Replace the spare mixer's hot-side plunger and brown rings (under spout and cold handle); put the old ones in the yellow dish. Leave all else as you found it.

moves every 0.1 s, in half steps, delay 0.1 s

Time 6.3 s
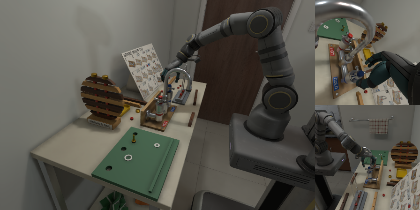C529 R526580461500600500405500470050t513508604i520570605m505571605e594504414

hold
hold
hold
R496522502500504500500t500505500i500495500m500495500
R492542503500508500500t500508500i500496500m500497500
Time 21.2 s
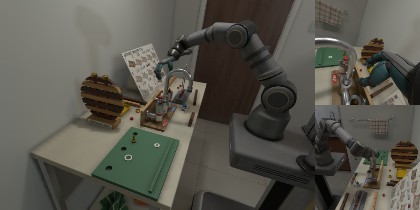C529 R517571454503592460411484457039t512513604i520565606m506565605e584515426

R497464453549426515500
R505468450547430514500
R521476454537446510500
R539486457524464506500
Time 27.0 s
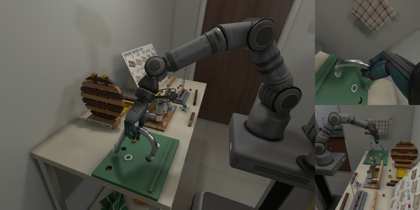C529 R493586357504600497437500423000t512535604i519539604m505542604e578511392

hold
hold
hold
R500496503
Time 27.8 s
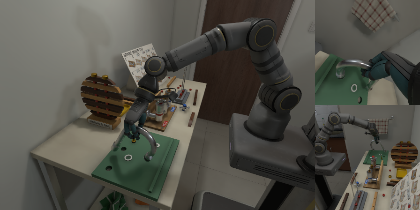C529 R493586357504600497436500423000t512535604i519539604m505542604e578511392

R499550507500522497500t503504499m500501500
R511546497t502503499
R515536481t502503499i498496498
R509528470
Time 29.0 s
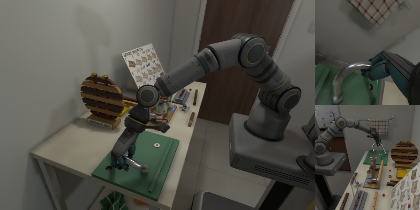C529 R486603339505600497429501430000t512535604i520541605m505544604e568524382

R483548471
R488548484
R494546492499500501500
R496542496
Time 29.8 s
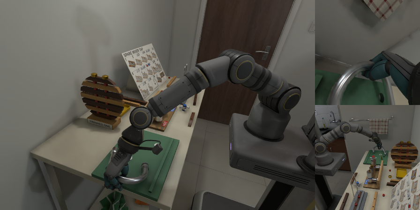C529 R483615335505600496429501430000t512535604i521539605m505544604e563533379

hold
Rt501500500i500501500m500502501
Rt501489501i501511502m501512502
R501496501t501477501i501525502m501523501
Rt501475500i501530501m500524500e504498493
Rt500482500i499524498
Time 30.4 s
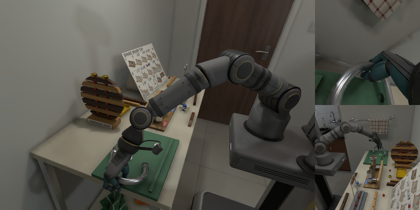C529 R483615335504600496429501430023t513521605i522554608m506559606e563533379

Ri498514497
Ri499505499
Ri499501500
Ri500499500
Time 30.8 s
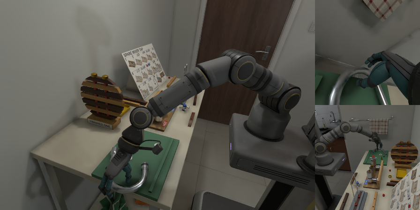C529 R483615334504600496429500430051t513508605i520572605m505571605e564532379

Ri500499500
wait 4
R500480503
R500446503
R503410508
R506382517
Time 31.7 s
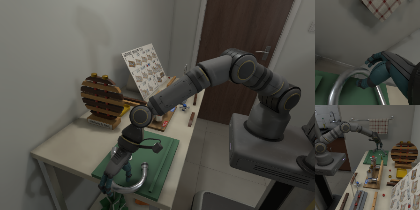C529 R483612335504600496429501430051t513508605i520571605m505571605e564531379

R511372535
R518374557
R526392584500506500500
R534414605501516501500
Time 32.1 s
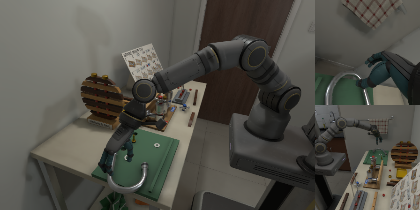C529 R484593339504600496429500430051t513508605i520571605m505571605e570521381

R541440621503524500500
R544460630503526500500
R547476635503524500500
R547486638503522500500
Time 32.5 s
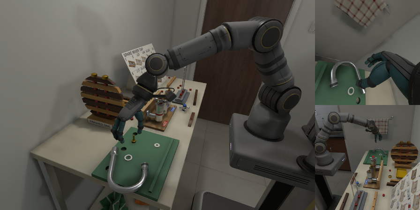C529 R490581357503600497422500438051t513508605i520571605m505571605e581509388

R547490638503522500500
R545490637503520500500
R545490637503520500500
R545490637503520500500
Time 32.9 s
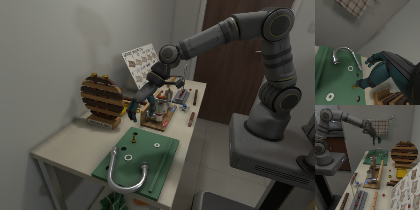C529 R497579379502600498414500448051t513508605i520571605m505571605e590503395

R547490638503520500500
R545490637501520501500
R545492637501520501500
R544490638501520501500
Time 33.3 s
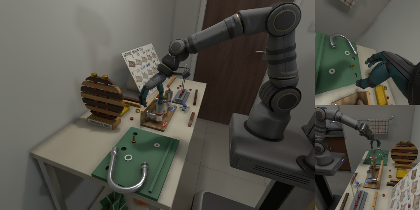C529 R506577404501600499408500460051t513508605i520571605m505571605e598500400

R541500624503518500500e510498512
R532516598503514500500
R521528563501510499500
R511524535
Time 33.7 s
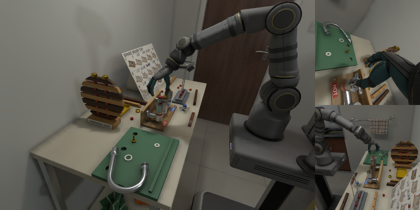C529 R512578423500600499405500469051t513508605i520571605m505571605e599499403

R505514515
R500506506
hold
hold
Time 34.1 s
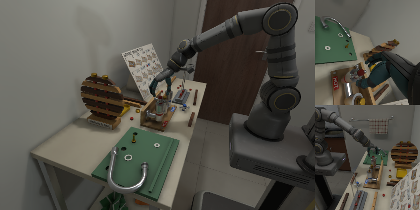C529 R513581426501600499404500470051t513508605i520571605m505571605e598500403

hold
R500500500
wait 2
R500500500
hold
R500500500
R500500500
hold
R500500500
hold
R500504500t500502500i500497500m500497500
R500522500501496501500t500505500i500495500m500495500
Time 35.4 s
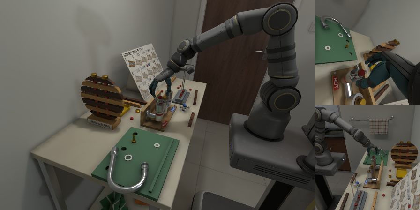C529 R513581426501600500405501470051t513508605i520571605m505571605e598500403

R500542500501494501500
R499550501t500502500i500499500m500499500
R499544501t500510499i500495500m500495499
R499528501t500502500i500499500m500499500
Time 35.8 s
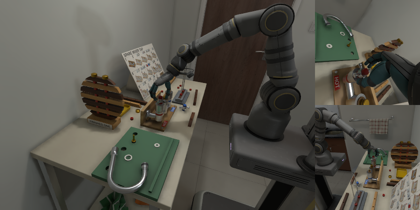C529 R513587426500600500405500468042t513512605i520567605m505567605e595501404

Rt501511498i499493499m500494499
Rt500497500i500501500m500501501
hold
hold
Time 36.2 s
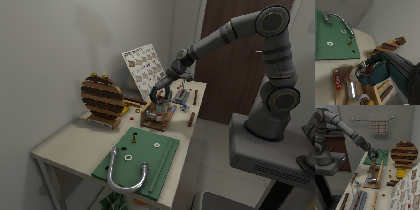C529 R512590426500600500405500468031t513519604i519562605m505563605e594502405

Rt500504500i500495500m500495500
Rt500505500i500495500
Ri500495500m500494500
Rt500504500i500495500m500495500
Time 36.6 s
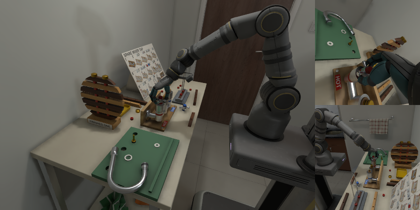C529 R513590426500600500405500468030t513518604i520560605m505560605e594502405

Rt500503500i500495500m500495500
Rt500503500i500495500m500494500
Rt500504500i500495500m500494500
Ri500495500m500494499
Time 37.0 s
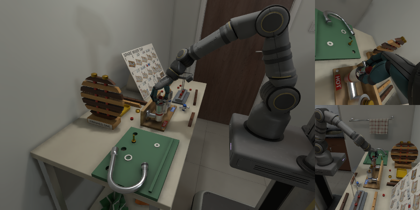C529 R512590426500600500405500468022t513521604i520555605m505555606e594502405

Rt500499500i500495500m500499499
R501500501t500504499i500498499m500497498
Rt501514496i499495498m500493497
Rt502522492i498491496m499489495
R501494501t501517495i499492498m499490497
R501484501
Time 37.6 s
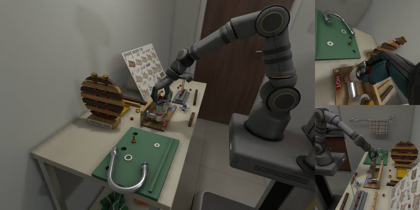C529 R513590426500600500405500468016t514524604i520552605m505553605e594501405

R500468503t501516495i499492497m500490496
R499444501t501519494i498490497m500488495
R516434509499494501500t501520493i498490497
R542442525500484500500
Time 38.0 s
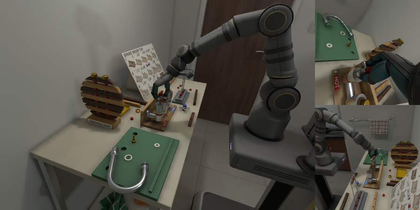C529 R513583426500600500406500467015t514524604i520551605m505552606e597500404

R571466544500474500500
R594498557500464500500t501523492i499490496m499488495
R602532561500456500500
R600558559499450499500t501523491
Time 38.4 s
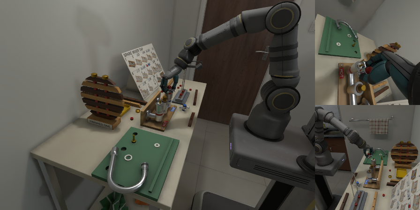C529 R524580433500600501411500454015t513524604i520551605m505552605e602499404

R590582553499456499500
R577600546
R560614536
R544624526
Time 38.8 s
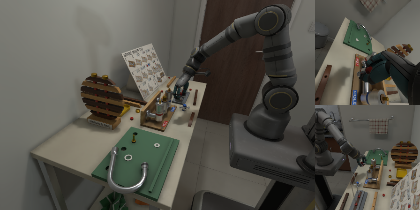C529 R538593441500600500423500436015t513524604i520551605m505552606e598501410

R529622516
R516612509e448542542
R509584505e459536530
R504550501
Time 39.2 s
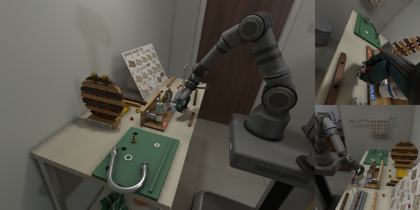C529 R543612444500600500424500435015t513524604i520551605m505552606e590507418

hold
R500504500
hold
hold
hold
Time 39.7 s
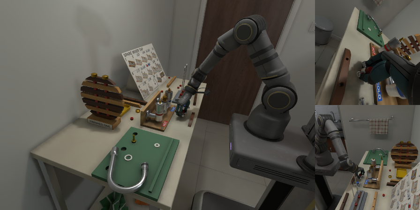C529 R543617444500600500424500435015t513524604i520551605m505552606e587510420

R500508500
R500516500
hold
hold
hold
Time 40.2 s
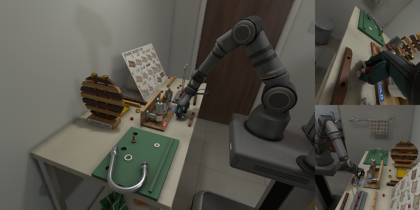C529 R543619444500600500424500435015t513524604i520551605m505552606e586511421

hold
Rt501517494i499493497m500491496
Rt500506499i500498499m500497499
Rt500499500i500501500m500501500
Rt500499500i500501500
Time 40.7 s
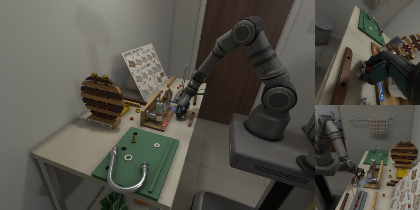C529 R543619444500600500424500435017t513523604i520551605m506553606e586511421

Rt500499500i500502500m500502500
Rt500498500i500502500m500502500
Rt500495499i500507500m500507499
Rt500490500i500513500m500513499
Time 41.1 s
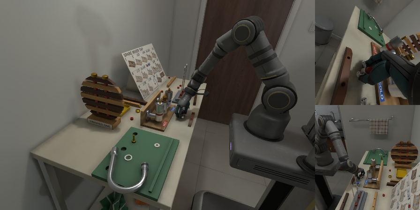C529 R543619444500600500424500435021t513521604i520554605m505555606e586511421

Rt500486500i500516500m500516499
Rt500486500i500515500m500515500
Rt500491500m500509500
hold
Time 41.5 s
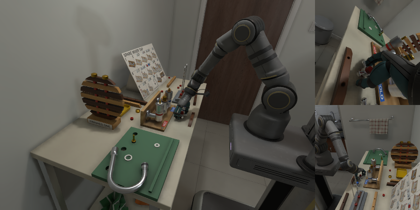C529 R543619444500600500424500435056t513505604i520573605m506574605e586511421

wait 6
R499494501
R499468501
R499434501
R497402500
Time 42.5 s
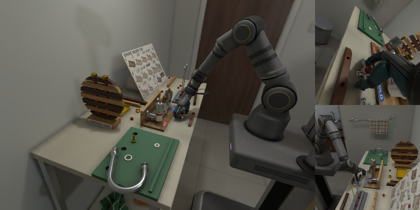C529 R543616444500600500424500435058t513504604i520574605m506575605e588509420

R493382502
R483376504500506500500
R473382505500514500500
R464402507500536500500
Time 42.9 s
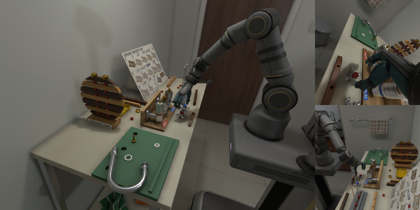C529 R542600444500600500423500436058t513504604i520574605m506575605e595504414

R456428506500556500500
R448452506500572500500
R442468507500578500500
R438478505499582501500
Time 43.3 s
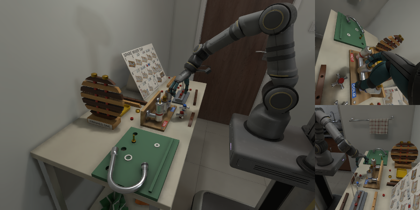C529 R534586445500600501407501463058t513504604i520574605m506575605e603499407

R438484500499582501500
R444490492501578501500
R453492484501570501500
R459490479501562501500
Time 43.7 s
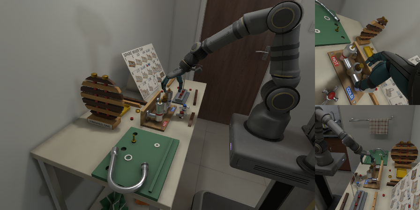C529 R526584445501600500400501502058t513504604i520574605m505575605e604498404

R466490477500556503500
R472492477499550501500
R476494476499546501500
R479494473500546500500
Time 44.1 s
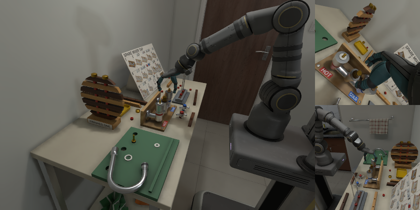C529 R520583441501600500407501537058t513504604i520574605m505575605e604498400

R479494470501548501500
R480492465501550501500e483504457
R480492463501554501500
R478492456501562501500
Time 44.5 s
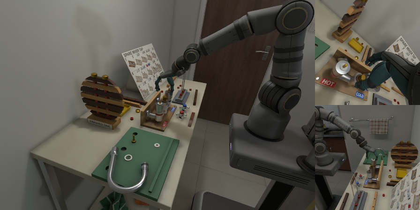C529 R517582436501600500418501557058t513504604i520574605m505575605e603498396

R477494451501568501500
R480508454501560501500
R484522464501542501500
R492524479500522500500
